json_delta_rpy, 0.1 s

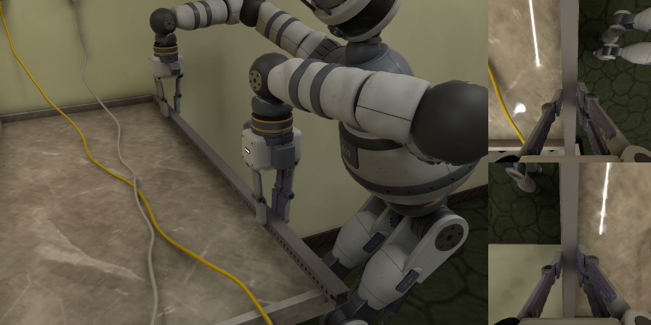R 448 -367 41, 0 1 -100, 98 20 0, 22. L 325 219 55, -1 3 -100, -98 -20 0, 22. Camera 510 830 471, -20 -87 -45, -98 22 0

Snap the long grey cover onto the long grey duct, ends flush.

{"right": {"position": {"x": 0.1, "y": 0.0, "z": -0.9}, "grip": 0.11}, "left": {"position": {"x": 0.0, "y": 0.0, "z": -1.1}, "grip": 0.11}}
